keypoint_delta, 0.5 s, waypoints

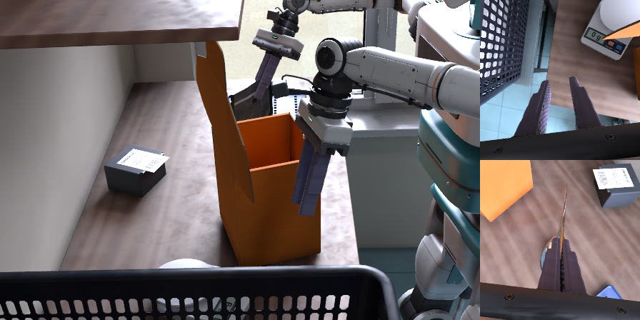R -9 853 1654, -44 77 -47, -73 0 68, 2. L 63 713 973, -25 96 -15, -25 9 96, 30. Base. Camera 1045, -3 54 84, 100 6 0

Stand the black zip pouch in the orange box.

R500500500515500486485500514
